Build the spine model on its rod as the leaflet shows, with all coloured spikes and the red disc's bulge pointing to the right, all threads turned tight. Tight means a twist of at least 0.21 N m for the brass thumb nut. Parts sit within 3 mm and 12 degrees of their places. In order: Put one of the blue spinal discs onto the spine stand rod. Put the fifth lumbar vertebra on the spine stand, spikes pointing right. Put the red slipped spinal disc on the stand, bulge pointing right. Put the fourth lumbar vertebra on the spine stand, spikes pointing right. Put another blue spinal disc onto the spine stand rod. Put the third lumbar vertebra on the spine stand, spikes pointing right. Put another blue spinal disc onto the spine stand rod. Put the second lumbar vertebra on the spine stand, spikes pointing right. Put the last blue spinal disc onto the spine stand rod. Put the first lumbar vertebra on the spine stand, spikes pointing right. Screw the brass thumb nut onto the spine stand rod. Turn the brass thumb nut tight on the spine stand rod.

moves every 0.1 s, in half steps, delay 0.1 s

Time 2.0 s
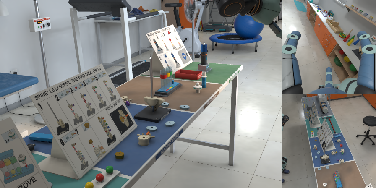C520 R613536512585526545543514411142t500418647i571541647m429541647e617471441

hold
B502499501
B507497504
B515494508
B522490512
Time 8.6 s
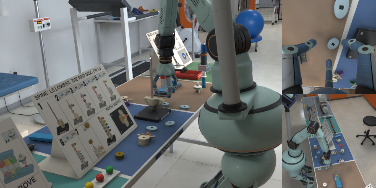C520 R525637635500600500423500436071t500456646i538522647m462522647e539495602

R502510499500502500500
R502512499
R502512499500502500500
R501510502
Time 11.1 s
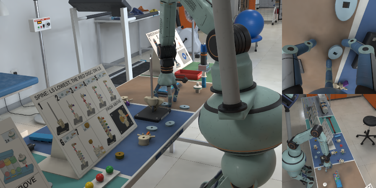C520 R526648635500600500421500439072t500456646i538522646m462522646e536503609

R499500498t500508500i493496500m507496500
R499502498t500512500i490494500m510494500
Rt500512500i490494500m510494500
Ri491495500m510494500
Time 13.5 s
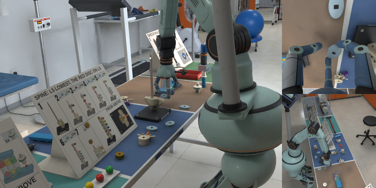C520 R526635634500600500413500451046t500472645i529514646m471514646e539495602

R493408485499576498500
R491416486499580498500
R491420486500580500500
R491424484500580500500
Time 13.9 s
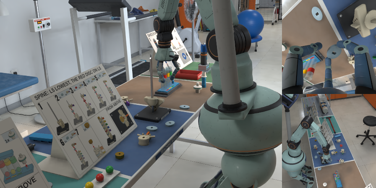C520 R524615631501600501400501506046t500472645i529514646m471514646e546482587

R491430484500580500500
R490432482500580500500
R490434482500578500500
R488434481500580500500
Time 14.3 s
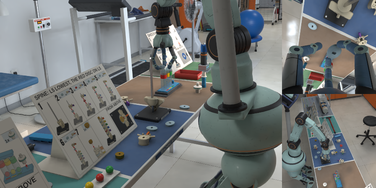C520 R522599627501600501421500562046t500472645i529514646m471514646e553476575

R487434479500580500500
R489432478500580500500
R486428477503582501500
R485426471503580501500
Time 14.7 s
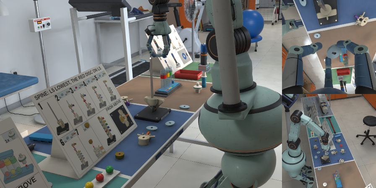C520 R519584622501600502471499596046t500472645i529514646m470514646e559472564

R481426466500578500500
R476432457500576500500
R474446452501568502500
R482486462501546502500
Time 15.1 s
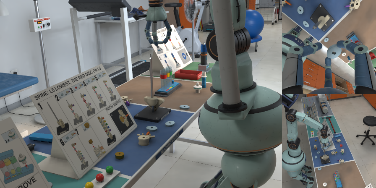C520 R515569614501600503529497596046t500472645i529514646m470514646e566469554

R492524482498524501500
R497526497
R498510501500502500500
hold
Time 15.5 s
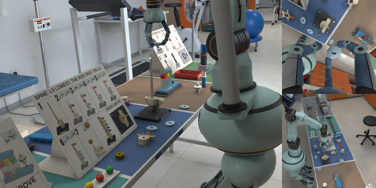C520 R513571610501600502544498590046t500472645i529514646m471514646e567469553

hold
hold
hold
R489502485
R480506469500498500500
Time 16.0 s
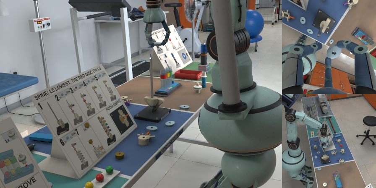C520 R513571610501600502544497590046t500472645i529514646m471514646e567469553

R472512458
R471516455
R476522464
R487522479
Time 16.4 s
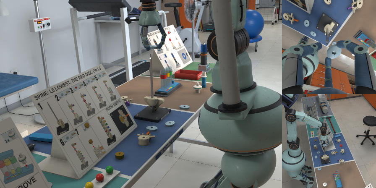C520 R507573601502600503543497590046t500472645i529514646m471514646e568469554

R495514491
hold
R500500500
hold
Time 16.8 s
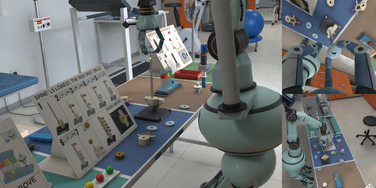C520 R506576598501600502543497590046t500472645i529514646m471514646e567469554

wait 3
R499502498
R501506496
R501506497
R500504500
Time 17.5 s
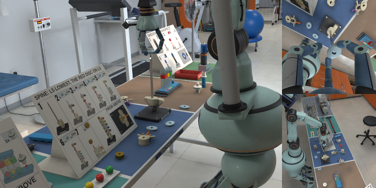C520 R506577598501600502543497590046t500472645i529514646m470514646e567469554

R500504500
hold
R502502499
R502504499
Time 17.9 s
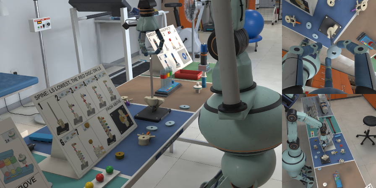C520 R506578598501600502543497590046t500472645i529514646m471514646e566469555

hold
R500502500
R500502500
R500504500
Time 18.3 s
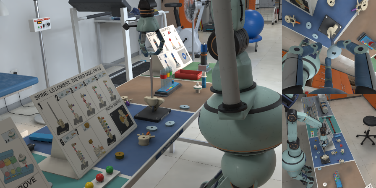C520 R506578598501600502543497590046t500472645i529514646m471514646e566469555

R500504500
R498504501
hold
R500500500
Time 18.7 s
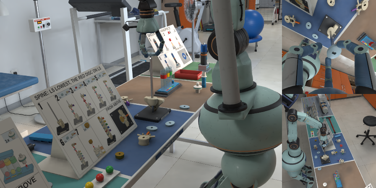C520 R506579598501600502543497590046t500472645i529514646m471514646e566470555

hold
hold
hold
R500514500
R500530500502500499500
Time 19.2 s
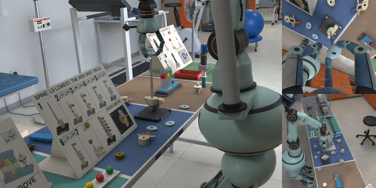C520 R506579598501600502543497590046t500472645i529514646m471514645e566470555

R499536498515500493500
R499534496527500485500
R499532496534500483500
R499534498536500482500
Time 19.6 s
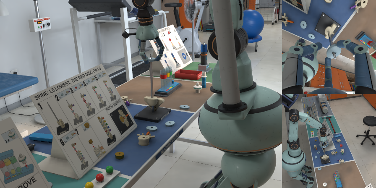C520 R506586598507599513543486589046t500472645i529513646m471514645e562470557

R499538498537500484500
R499542498533500485500
R500552500520500491500
R500564500508500498500
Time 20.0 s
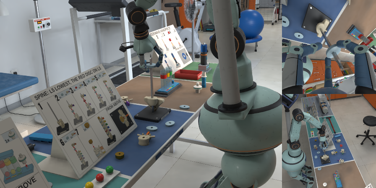C520 R506594598519591538539458582045t500472645i529513646m471513645e551473560

R502570499
R502572499
R501572502
R501572502
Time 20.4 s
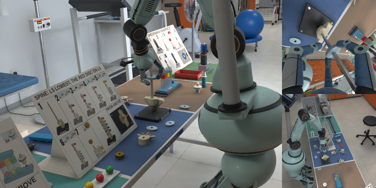C520 R506609598520589541538454580045t500472645i529513645m471513645e537479563

R502570499
R502566499
R500548500
R500524500
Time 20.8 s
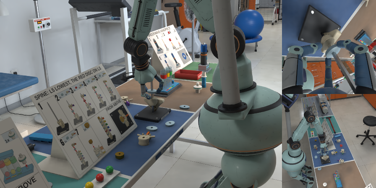C520 R506625598520589541538454580045t500472645i529513645m472514645e523488567

R502508499
hold
R500500500
hold
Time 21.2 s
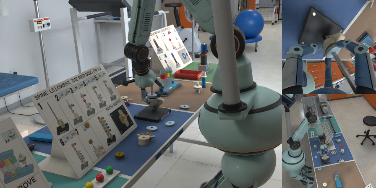C520 R506628598520589541539455580045t500472645i529513646m472514645e521490567

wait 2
Rt500497501i496501500m502501500
Rt500492502i501504501m498504501
Rt500490502i504506501m495505502
Rt500492501i504506500m494505501
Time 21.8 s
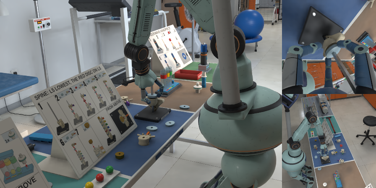C520 R506628598520589541539455580048t500469646i530514646m471515645e521490567

Ri504505500
Ri502502500m498502500
Ri501500500
Ri500499500
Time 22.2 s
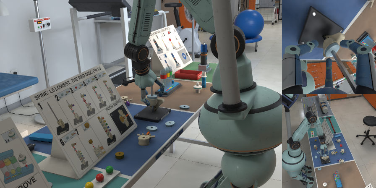C520 R506628598520589541539455580063t500461647i534520646m466519647e521490568

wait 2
R495492491t500493500i505503500m495503500
R490482480
R485468467t500495500
R480458456500498500500
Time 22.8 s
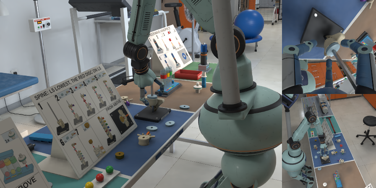C520 R505626596520589541539455580071t500456647i537521646m463522647e522488566

R472446446497484497500
R468436439492466494500
R464424432491450499500
R460414433492438502500
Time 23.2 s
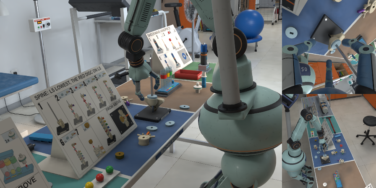C520 R499614584516590541527456586074t500455647i539522646m461523647e531482558

R459410442494430506500
R456412455499426509500
R454414475505424509500
R454418494509426508500
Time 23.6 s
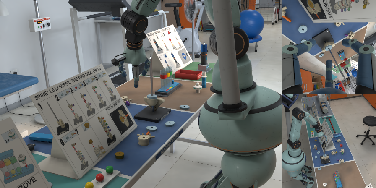C520 R489595571490591540483459589074t500455647i539523646m461523647e552472554

R455426523514426506500
R459438549520426502500
R465456570526426496500
R473474580529432493500
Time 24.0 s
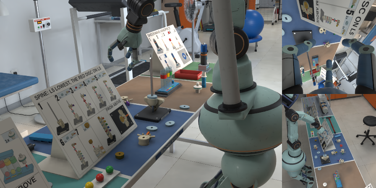C520 R479579575465586537440449562074t500455647i539523646m461523647e568469555

R479488580529438487500
R484500576530442482500
R487508573529446480500
R489512573529450478500
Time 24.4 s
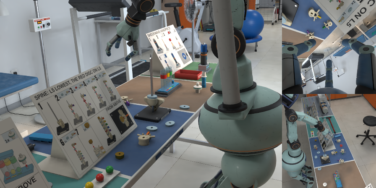C520 R473575592455582535416448515074t500455647i539523646m461523647e568469555

R492516568529450478500
R493518565527452479500
R496520560523456480500
R497520551519462481500
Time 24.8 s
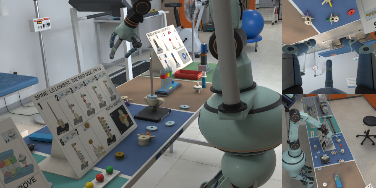C520 R471579607455582535411464472074t500455647i539523646m461523647e560471558

R498518547517464480500
R497518543515466481500
R497520543512466479500
R497524543510466480500
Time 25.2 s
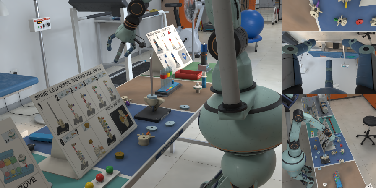C520 R471583618458584533419481444074t500455647i539523646m461523647e553473563

R496528547509460476500
R497534551508456472500
R498546559506448467500
R496558566505438463500
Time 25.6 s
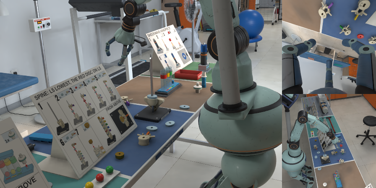C520 R470590628464589528437499423074t500455647i539523646m461523647e545477571

R494570569500432460500
R496580568494428460500
R497594564490428463500
R497604556490430468500
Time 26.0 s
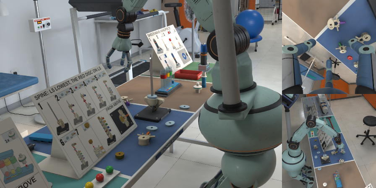C520 R470605642482598513484510402074t500455647i539523646m461523647e531490587

R497614545490436474500
R499616532491444484500
R499590517496464493500
R500560506499484498500
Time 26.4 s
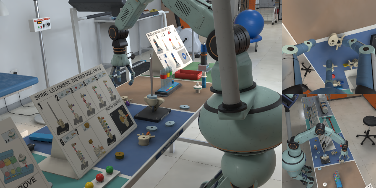C520 R470629652499600500533500406074t500455647i539523646m461523647e519513603

R500528500
hold
hold
hold
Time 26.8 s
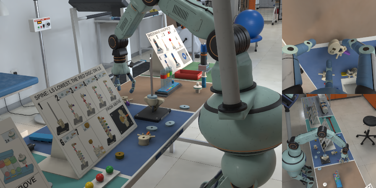C520 R470638653500600499540499408074t500455647i539523646m461523647e516519606

hold
R497510497502490499500
R496524493502482499500
R496532495500488500500
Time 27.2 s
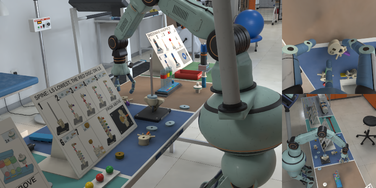C520 R469639652500600500544500410074t500455647i539523646m461523647e516519606

R499534498
R501526502
R500516500t500506500i495497500m505497500
R502508499t500512500i490494500m510494500
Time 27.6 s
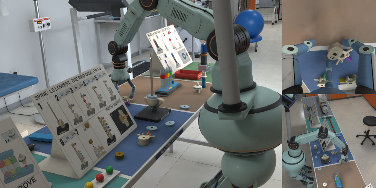C520 R469645652500600500547500412074t500455647i539523646m461523647e514523607

R500504500t500512500i490494500m510494500
R500502500t500512500i490494500m510494500
Rt500501500i499499500m501499500
Rt500501499i495498498m505498498
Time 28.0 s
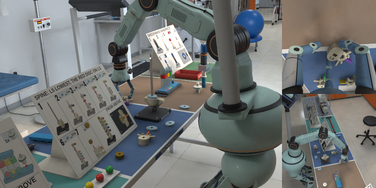C520 R469646652500600500547500412051t500469647i531517647m469517647e514524607

Rt500503498i491496497m509496497
Rt500506497i489495496m511495496
Rt500504498i490496497m510496497
hold
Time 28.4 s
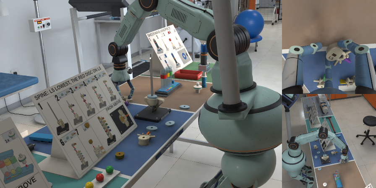C520 R469646652500600500547500412047t500473644i530514646m470514646e514524607

hold
hold
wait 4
R500496500
R502476499
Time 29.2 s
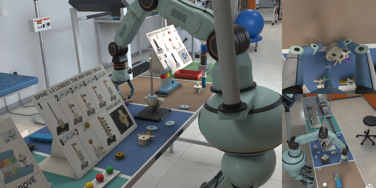C520 R469646652500600500547500412046t500473644i530514646m470513646e514524607

R503452497500504500500
R507422489500530500500
R513404481500558500500
R516406476500574500500
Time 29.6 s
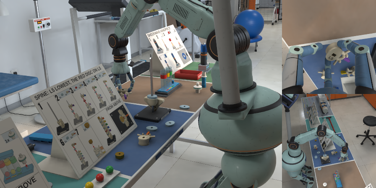C520 R470633650500600500533500406046t500473644i530514646m470513646e517516604

R517418476498582501500
R517430474497582499500
R517436474497582499500
R517442474497580499500
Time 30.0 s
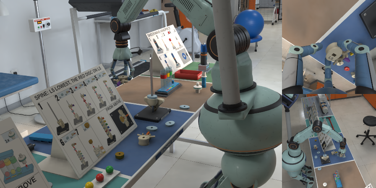C520 R474616645499600500473500404046t500473644i530514646m470513646e524502597

R519444475497582499500
R519446473497582499500
R519450473497580499500
R519452473497582499500
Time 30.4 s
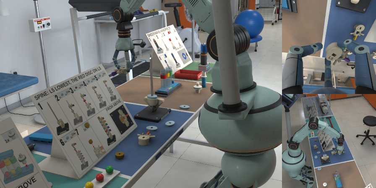C520 R478604639499600499422499438046t500473644i530514646m470513646e530493590

R519452473497582497500
R520452471497582497500
R520454471497582499500
R519456469497582499500
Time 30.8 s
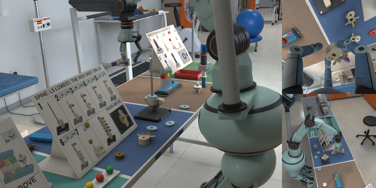C520 R483593633499600498400499495046t500473644i530514646m470513646e536485583

R519456469499582496500
R523456467499582496500
R525456465497582499500
R525456465497582499500
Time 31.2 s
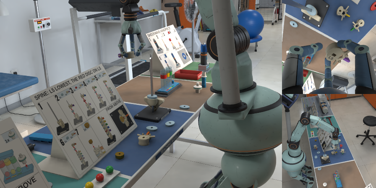C520 R487584625499600498416500555046t500473644i530514646m470513646e543479576

R526458462497580497500
R527458460497580497500
R530456457497582497500
R536458449499582496500
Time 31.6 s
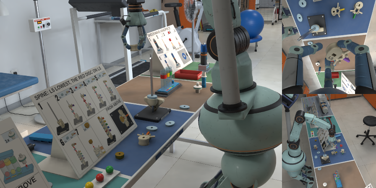C520 R493574617499600497464502593046t500473644i530514646m470513646e552474568

R540462441499580496500
R547480431497576497500
R551504427497568497500
R535526451497540499500
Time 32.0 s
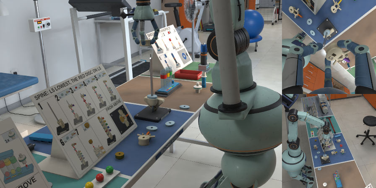C520 R503568603498600497522504598046t500473644i530514646m470513646e564470557

R516536478
R503526495499502498500
R500510500
R500502500500500500500
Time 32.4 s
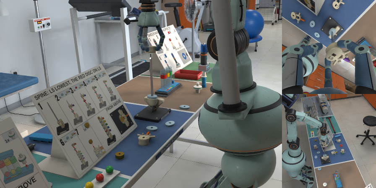C520 R506574598499600496533504594046t500473644i530514646m470513646e568469554

hold
hold
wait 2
R502502499508500498500
R501508497520500491500
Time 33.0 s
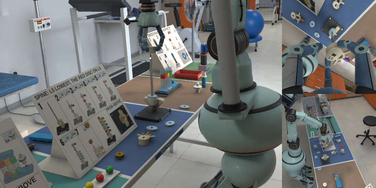C520 R506574598499600496533504594046t500473644i530514646m470513646e567469554

R499508498519500494500
R497504499
R500502500502500499500
hold
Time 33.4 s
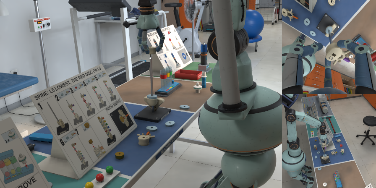C520 R506575598502600507533493594046t500473644i530514646m470513646e569469553

R500504500
hold
R500502500
R500502500
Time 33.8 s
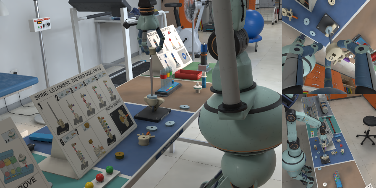C520 R506576598502600507533493594046t500473644i530514646m470513646e568469554

R500504500
hold
R500502500
R500504500
